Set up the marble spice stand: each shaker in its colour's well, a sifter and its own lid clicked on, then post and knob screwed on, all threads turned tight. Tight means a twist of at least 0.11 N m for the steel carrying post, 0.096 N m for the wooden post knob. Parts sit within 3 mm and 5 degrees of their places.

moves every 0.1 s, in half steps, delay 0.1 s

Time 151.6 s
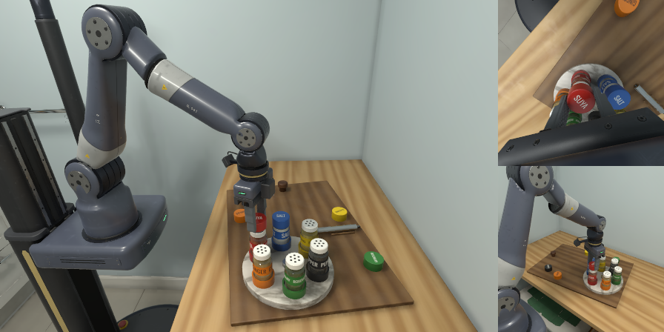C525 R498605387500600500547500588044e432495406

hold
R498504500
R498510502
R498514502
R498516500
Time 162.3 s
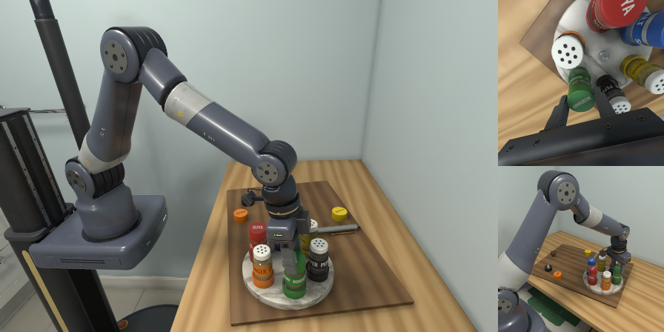C525 R517612360516599494536500593045e444505393

R496514502
R496502502
R496498502
hold
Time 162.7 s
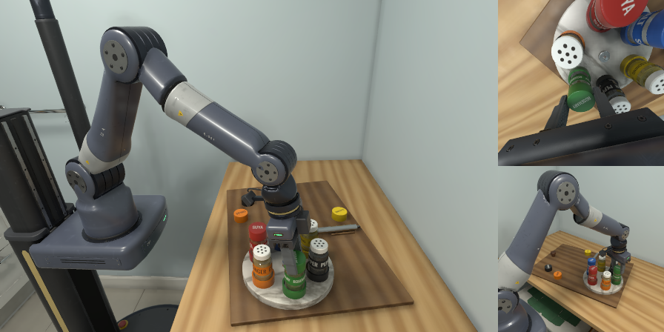C525 R516612361515599494536500593044e444505393

hold
hold
R498498500500500500517
hold
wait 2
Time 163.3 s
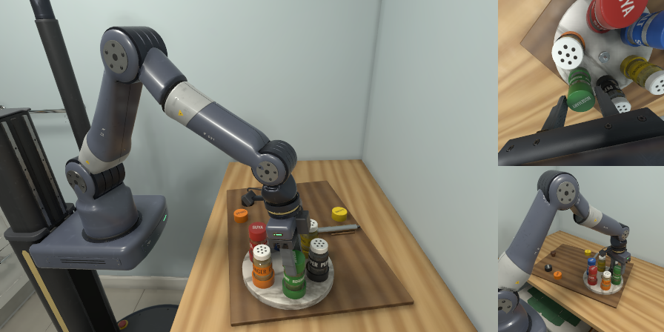C525 R516612361515599494536500593060e444505393

hold
hold
R498488500
R498468500500500502500
R493452505
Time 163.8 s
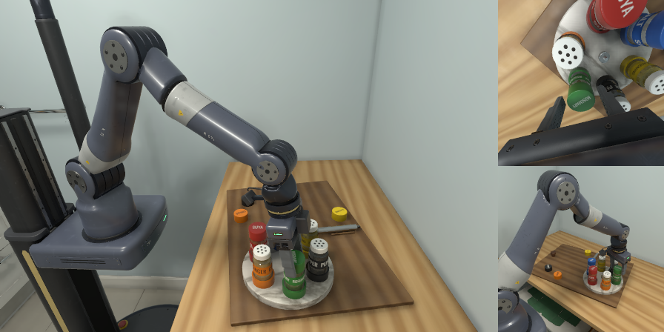C525 R516610361515599494536500593061e443504394

R490450517502500502500
R482462539502500502500
R472482566502500504500
R462498585502500504500
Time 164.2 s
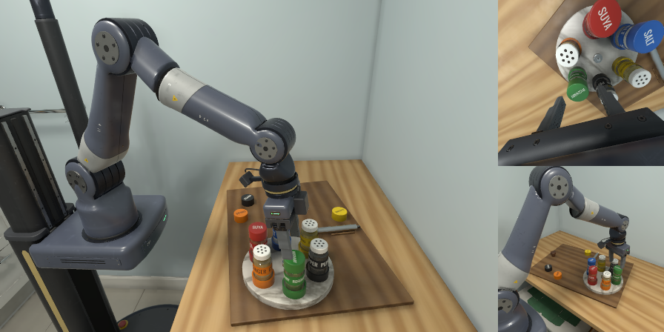C525 R514601367513599495536500593061e438499399

R457504596502500504500
R454504602502500504500
R454504602504500504500
R454504602504500504500
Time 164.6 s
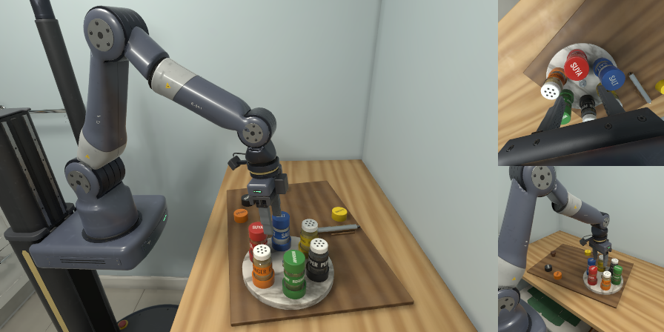C525 R505602388510599496536501593061e431494408

R456504602504500504500
R456506604504500504500
R456506602502500504500
R454504602502500504500
